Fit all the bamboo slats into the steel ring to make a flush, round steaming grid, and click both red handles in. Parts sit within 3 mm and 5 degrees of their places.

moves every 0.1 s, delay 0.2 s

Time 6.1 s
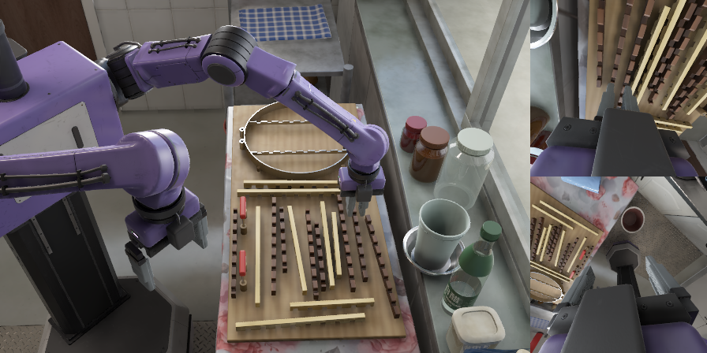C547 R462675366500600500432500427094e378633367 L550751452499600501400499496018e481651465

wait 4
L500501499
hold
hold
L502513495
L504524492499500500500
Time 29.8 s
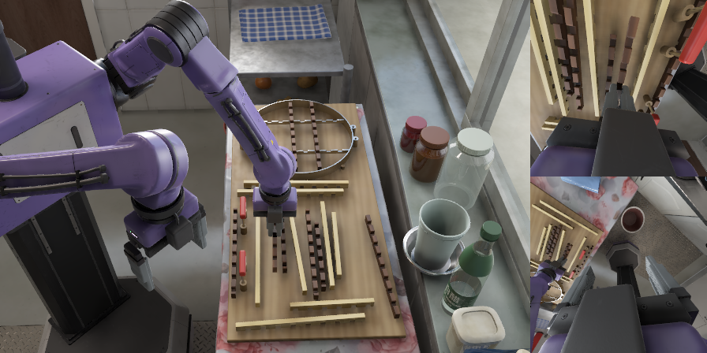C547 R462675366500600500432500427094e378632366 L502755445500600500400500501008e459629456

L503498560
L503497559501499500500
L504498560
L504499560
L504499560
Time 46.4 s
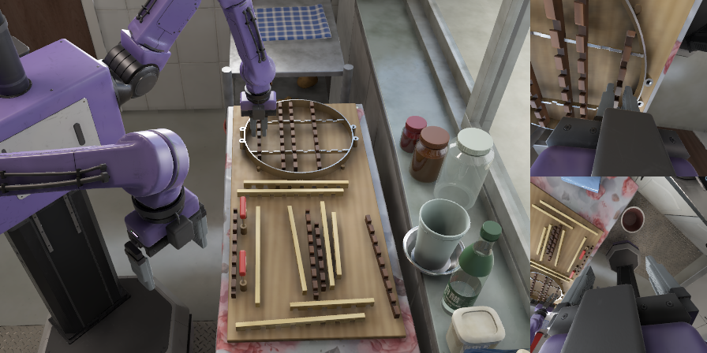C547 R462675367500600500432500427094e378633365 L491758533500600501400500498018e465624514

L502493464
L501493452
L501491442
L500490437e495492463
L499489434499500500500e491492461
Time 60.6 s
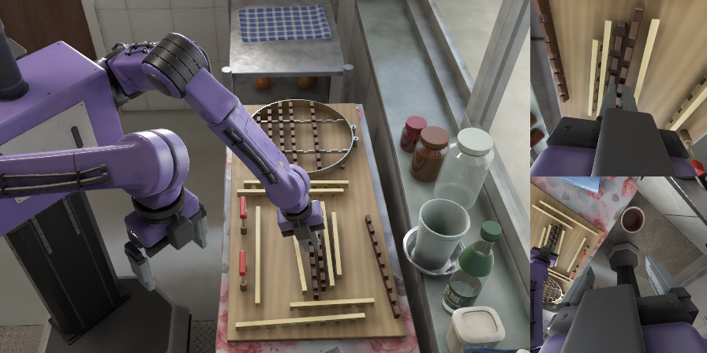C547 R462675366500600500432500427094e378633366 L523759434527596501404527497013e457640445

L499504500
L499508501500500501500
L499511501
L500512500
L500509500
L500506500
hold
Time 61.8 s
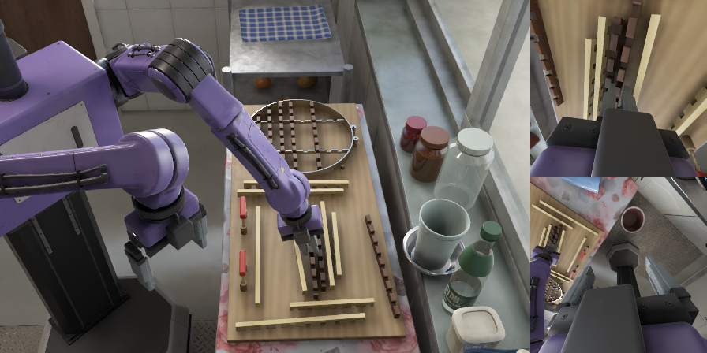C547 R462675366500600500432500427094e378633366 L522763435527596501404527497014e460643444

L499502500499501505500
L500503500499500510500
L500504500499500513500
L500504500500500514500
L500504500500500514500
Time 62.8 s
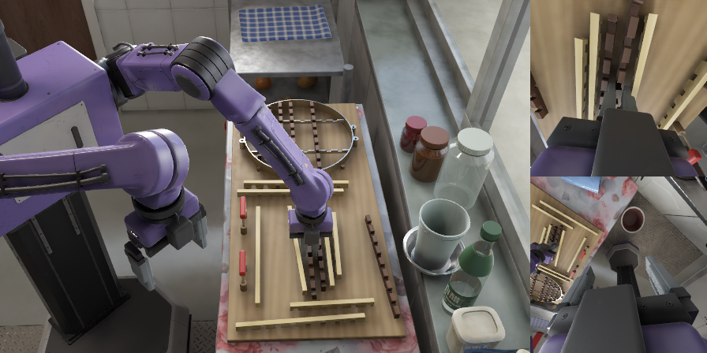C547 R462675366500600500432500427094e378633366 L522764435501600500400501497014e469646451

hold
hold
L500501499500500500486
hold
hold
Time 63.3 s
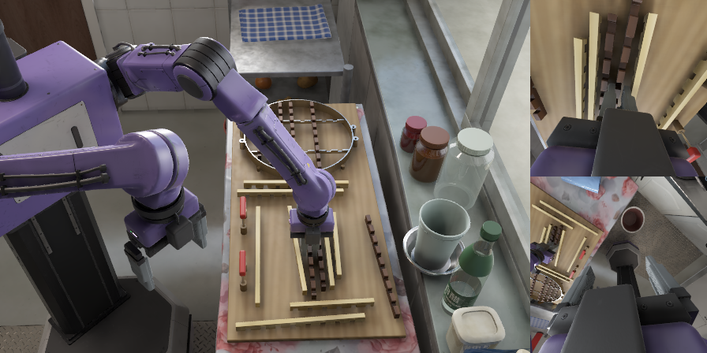C547 R462675366500600500432500427094e378633366 L521764435499600500400499497013e469646451

hold
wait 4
L499490500
L500480502
L502477512
L504482525e498483513
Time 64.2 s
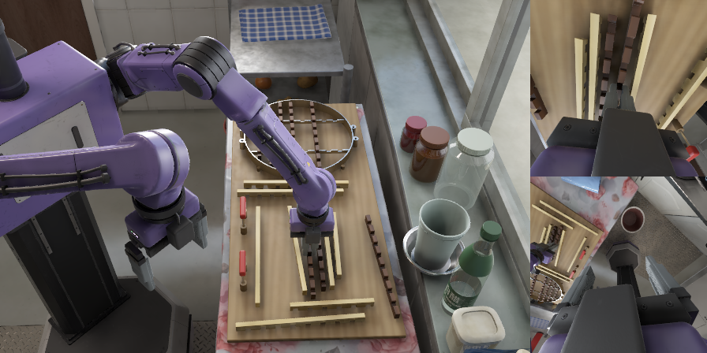C547 R462675366500600500432500427094e378633367 L522761435500600500400500497009e468644452

L507488542500500500500e504484520
L509491555e508485527
L510493563e511486533
L511494565
L510496565
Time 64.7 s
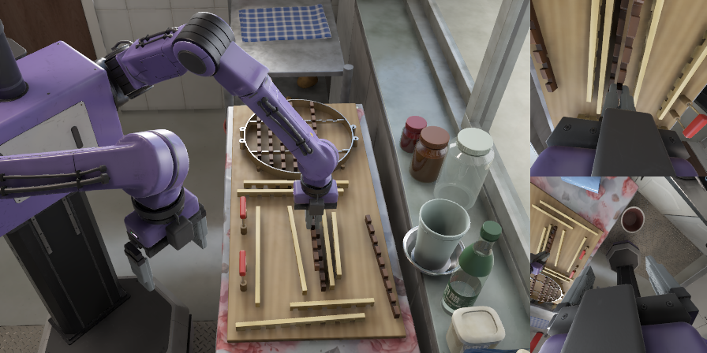C547 R462675366500600500432500427094e378633366 L525755454500600500400500497009e470637462

L510497565
L511498565
L511498565
L511499565e510501534
L511499565
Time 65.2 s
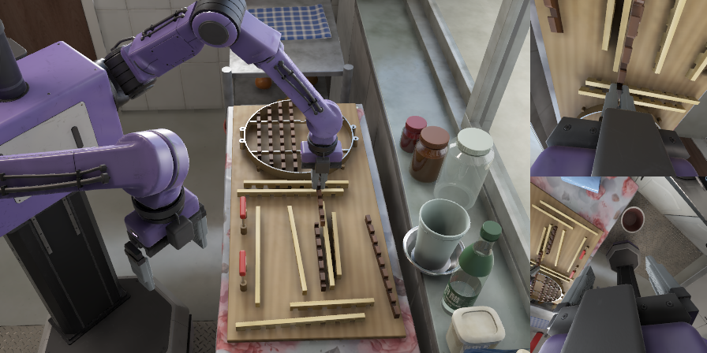C547 R462675366500600500432500427094e378633367 L529753480500600500400500497009e475634476

L511500565
L510501565
L510502565501500499500
L510503563
L510504557
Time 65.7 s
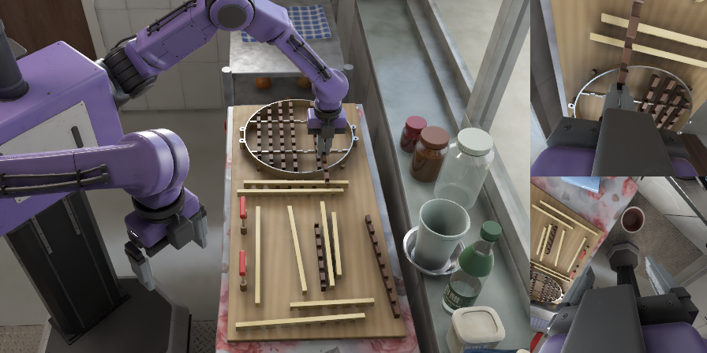C547 R462675366500600500432500427094e378633366 L535753513500600500400500497009e480637496

L508504548
L505504534
L503504520
L502502507
hold
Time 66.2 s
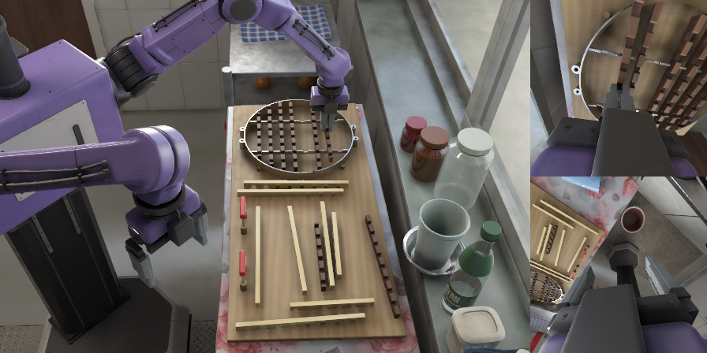C547 R462675368500600499432500427094e378633366 L539755534500600499400500497009e482641508

L500498495
L499499495
hold
hold
hold
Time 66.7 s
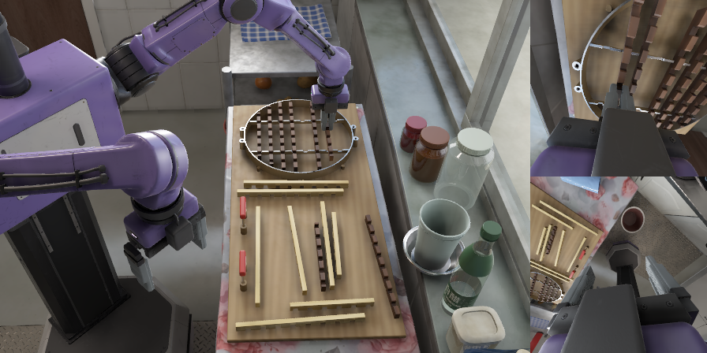C547 R461675365500600500431500427094e378633365 L539754534500600501400500497009e482641507

L500503502e502505502
L501503502e502504501
Le502503501
hold
hold
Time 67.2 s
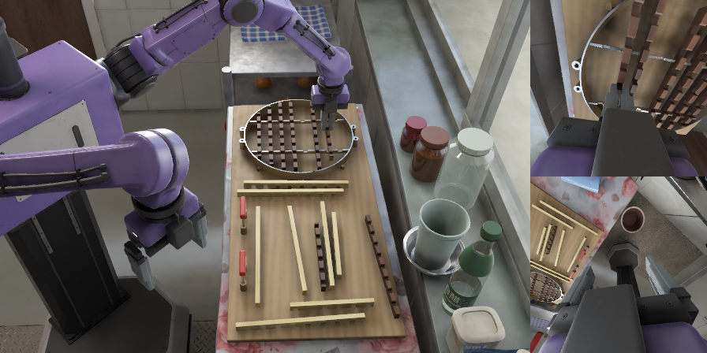C547 R462675367500600500432500427094e378633366 L539755535500600500400500497009e483643508

hold
L499499496
L499501495
L499507495501500501500
L499512497
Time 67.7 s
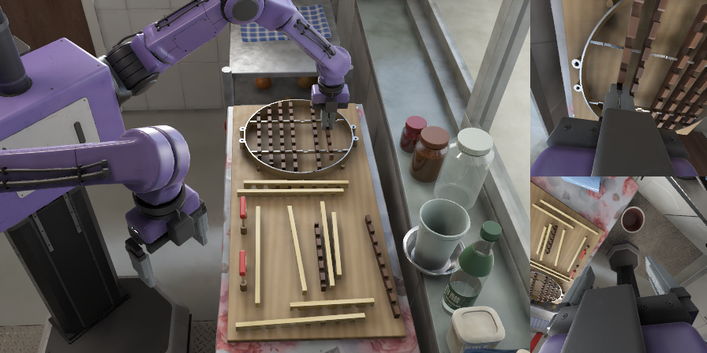C547 R462675367500600500432500427094e378633365 L539755535500600500400500497009e483642507

L500514499500500501500
L500513500
L500511500
L500509499
hold
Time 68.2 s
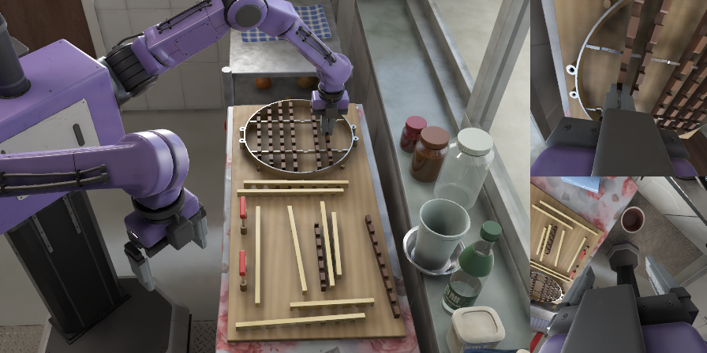C547 R462675366500600500431500427094e378633365 L539760534499600501400499498009e484645507

hold
hold
L499500498501500500510
L499500498500500500505
hold
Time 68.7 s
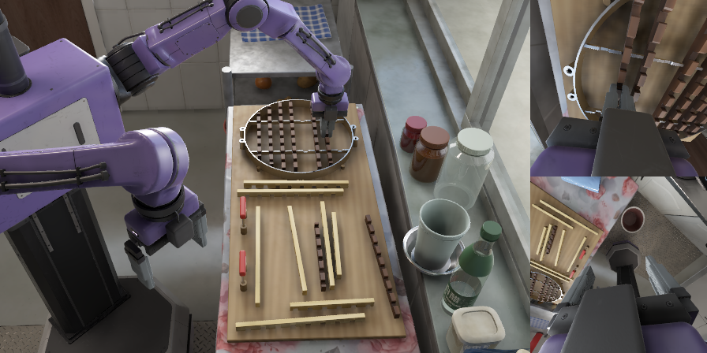C547 R462675367500600500432500427094e378633365 L539762534499600500400499497009e485646508

hold
hold
hold
L500499498
L500495498
L500490499
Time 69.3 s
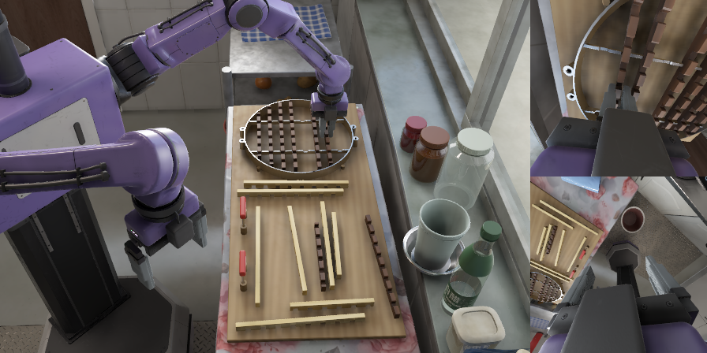C547 R462675366500600500432500427094e378633365 L539761534499600500400499497014e485646508

L500487499
L500486497
L499489490
L498493480501501499500
L496496466501501498500
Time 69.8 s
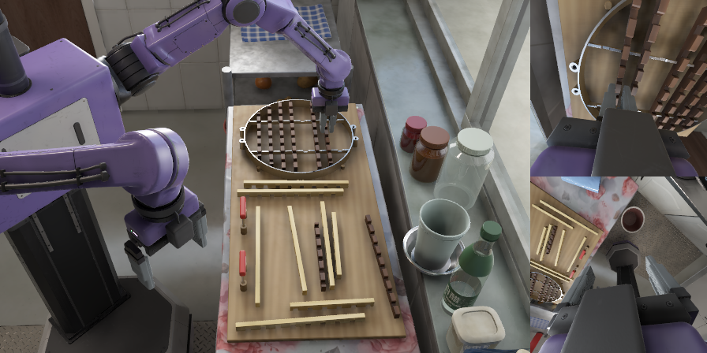C547 R462675367500600500432500427094e378633365 L539756534500600500400500497014e483642507

L496496455500500497500
L494496445500500496500
L494497439500500496500e494489471
L493499437500500496500e493491468
L494500437500500496500
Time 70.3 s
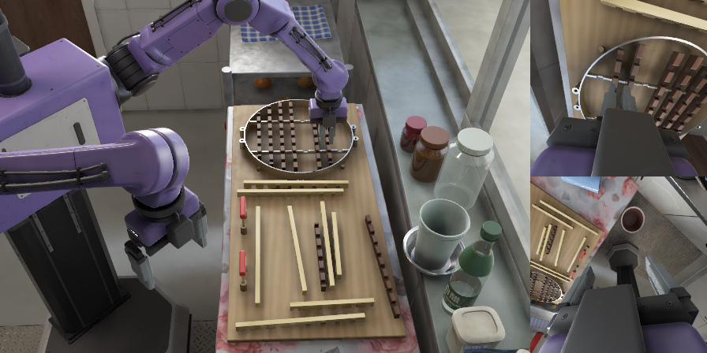C547 R462675367500600500432500427094e378633365 L537754514505600501400505498014e480636495

L494501437500500496500
L494501437500500496500
L493502437500500496500
L494503438499500495500
L493504439499500495500
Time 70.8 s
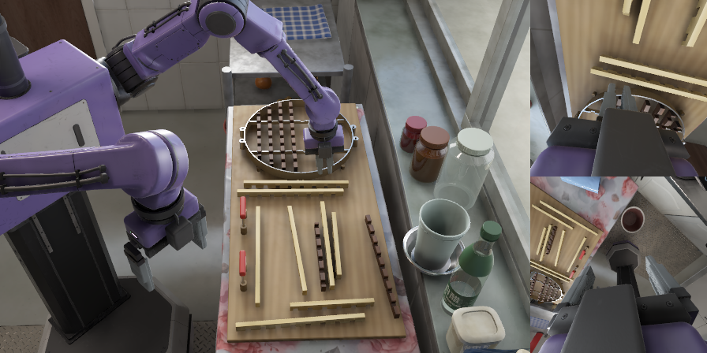C547 R462675366500600500431500427094e378633366 L534754488510599501401510498014e476634481

L494505440499500496500
L494506440500500496500
L494506439500500496500e481510456
L493506437500500495500e479512456
L492506437500500496500e479514459
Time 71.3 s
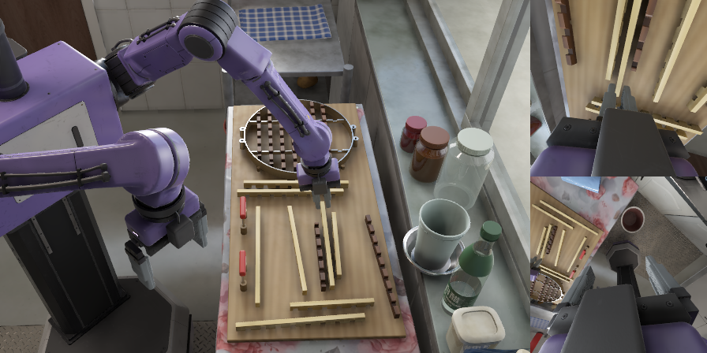C547 R462675367500600500432500427094e379633367 L531755461517598501402517497014e471635465

L493507443500500496500e481514466
L494507453499500497500e483514472
L496507467499500497500e488511481
L498506478e492508487
L499504489
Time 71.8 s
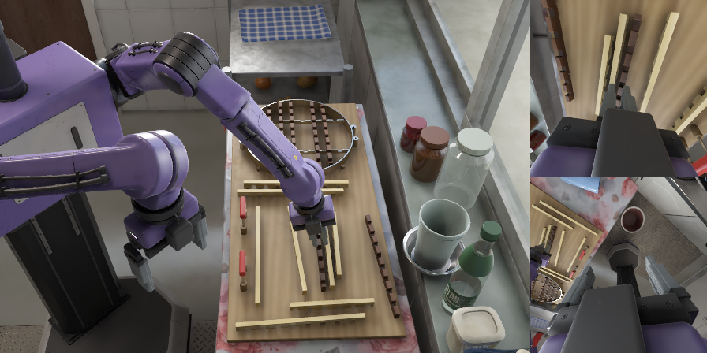C547 R462675366500600500432500427094e378633367 L528758434524597501403524497014e461642446

hold
L500501499
hold
hold
hold
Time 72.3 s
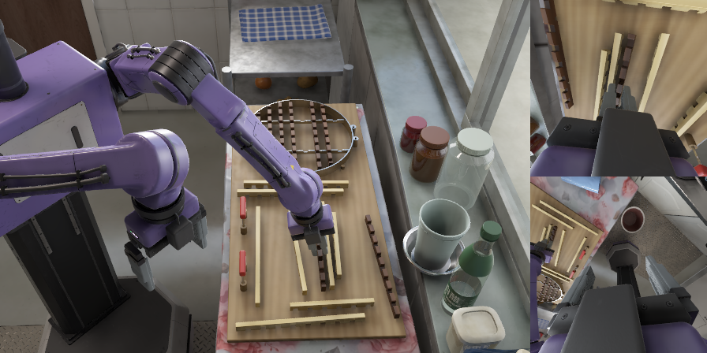C547 R462675366500600500432500427094e378632366 L528759432524597501403524497014e460643444

hold
L500500498
hold
hold
hold
L499504501
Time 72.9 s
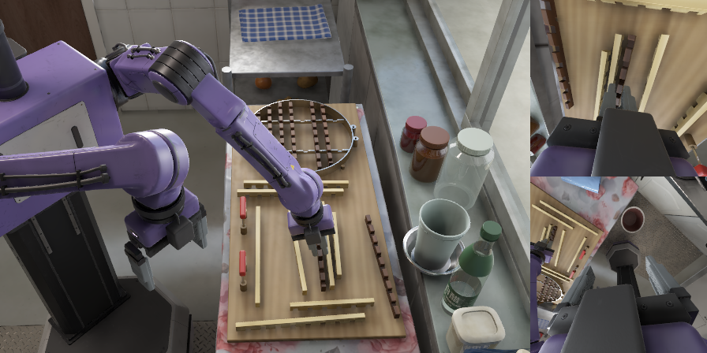C547 R462675366500600500432500427094e378632366 L528759431524597501403524497014e460643444

L499508502
L499511502
L500512501
L500509500
hold
hold
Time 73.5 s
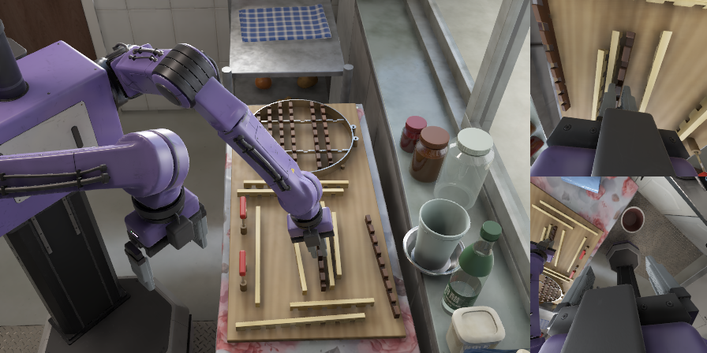C547 R462675366500600500432500427094e378632366 L528763432524597501403524497014e461645444

L499501500
L498502500
L497502500
L497502499
L498501499500500502500
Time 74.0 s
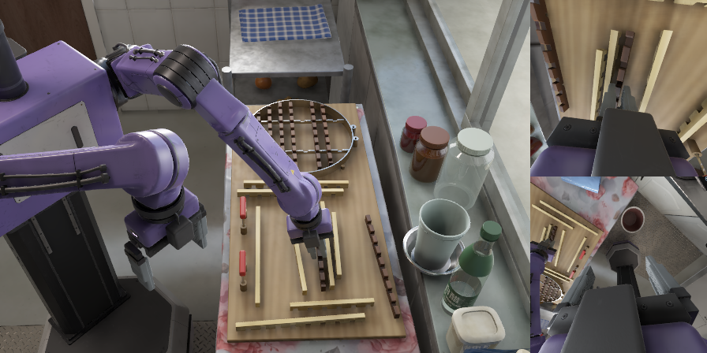C547 R462675366500600500432500427094e378632366 L527763432524597501403524497014e461645444

L499503499500500507500
L500504500500500513500
L500505500500500518500
L500504500499500518500
L500503500499500513500
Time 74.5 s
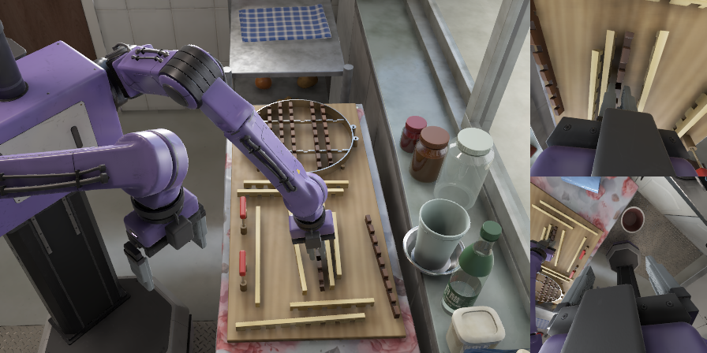C547 R461675366500600500432500427094e378632366 L526764432514599501401514497014e464646445

hold
hold
L499500500
hold
L500501500
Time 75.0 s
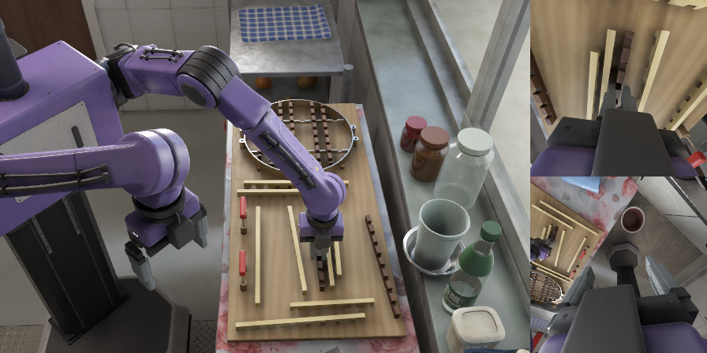C547 R462675366500600500432500427094e378632366 L526764432500600500400500497014e471650450

L500501500500500500486
hold
hold
hold
hold
hold
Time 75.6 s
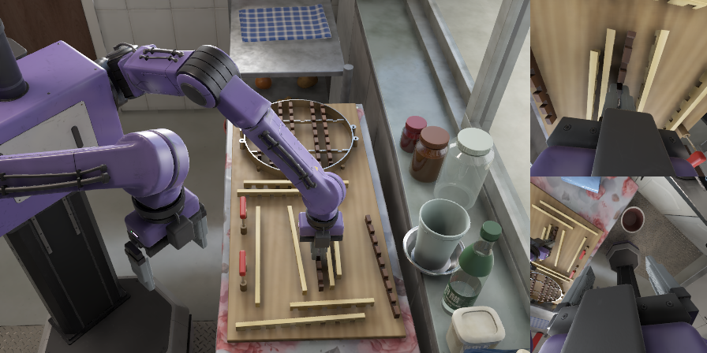C547 R462675366500600500432500427094e378632366 L526764432500600500400500497009e471650450

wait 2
L500490500
L500481501
L502478511
L504482524
L507489540e504485518
L510493551
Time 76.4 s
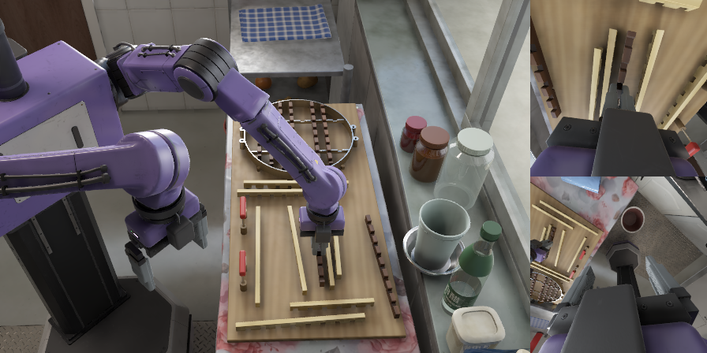C547 R462675366500600500432500427094e378632366 L527758434500600500400500497009e469644453

L512496558
L512496559
L511496559
L511496560
L511496559e510495529
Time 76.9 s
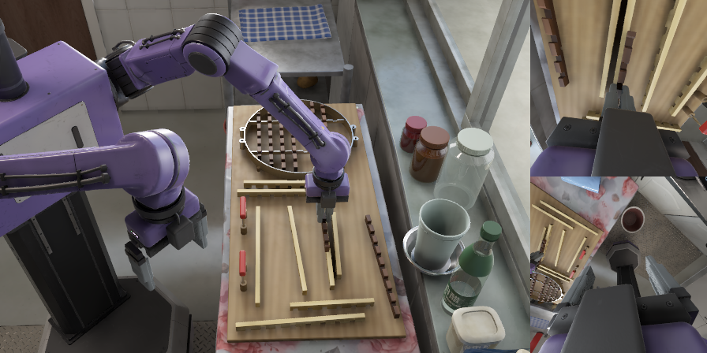C547 R462675366500600500432500427094e378633367 L532755458500600499400500497009e475639465

L511498559
L511499559
L511499559
L511500559
L511499559
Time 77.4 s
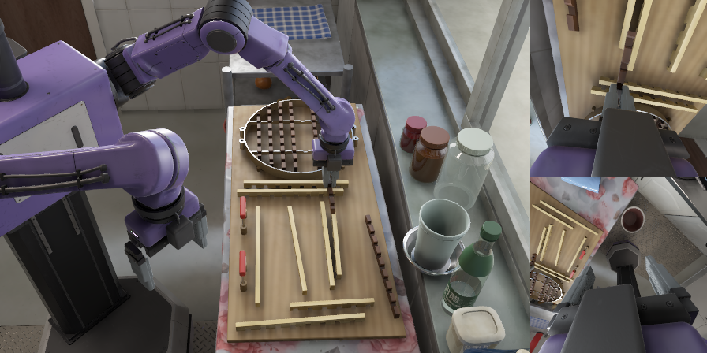C547 R462675366500600500432500427094e378632366 L537753485500600499400500497009e480638480

L511501559
L511501559
L511501559e507512531
L511502558
L510503552
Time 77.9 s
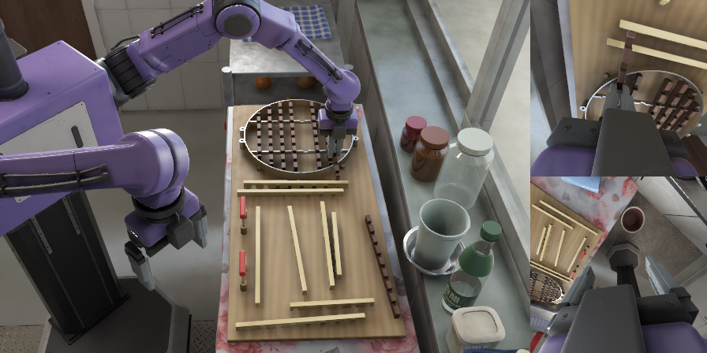C547 R462675366500600500432500427094e378633366 L542753512500600499400500497009e484642497

L508504544
L506504531
L504503519
L502502507
L500500500
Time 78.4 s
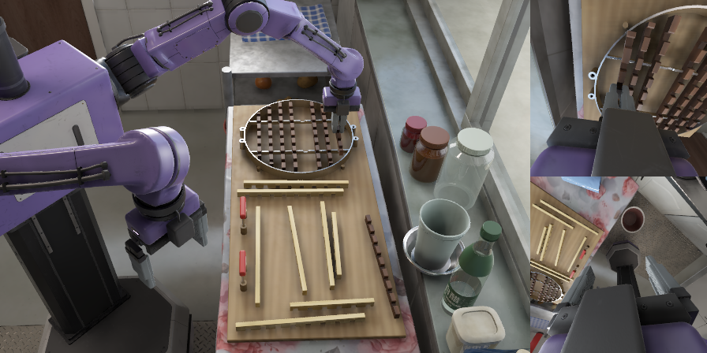C547 R462675367500600500432500427094e378633366 L546755533500600499400500497009e486647506

hold
hold
L499500497501500500500
hold
hold
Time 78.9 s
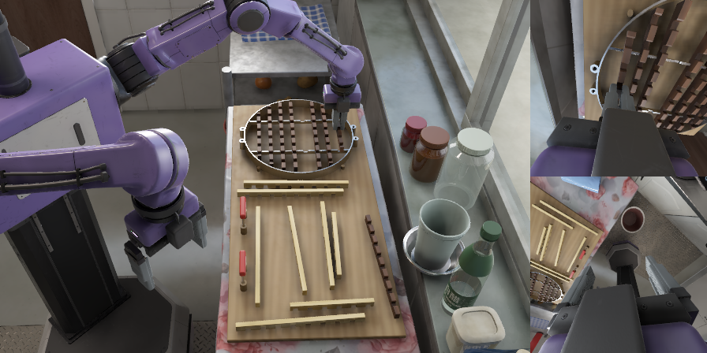C547 R461675366500600500432500427094e378633365 L547754534500600500400500497009e486647506

hold
hold
hold
L500501499
L500501498
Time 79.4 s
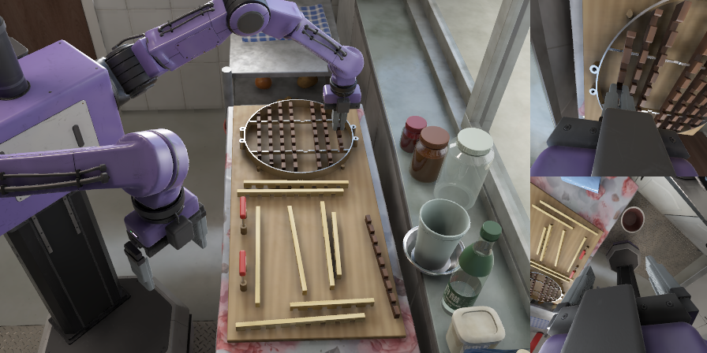C547 R462675366500600500432500427094e378633366 L547755534500600500400500497009e486648507

hold
hold
hold
hold
L500506498500501500500
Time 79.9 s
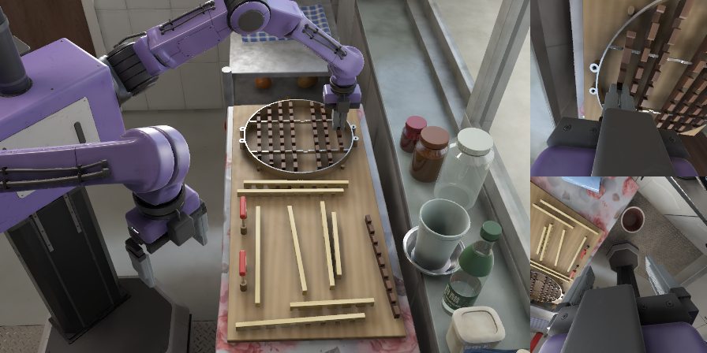C547 R462675367500600500432500427094e378633365 L547755535500600500400500497009e486647506

L500511498
L500514499
L500513499
L500511499
L500510498
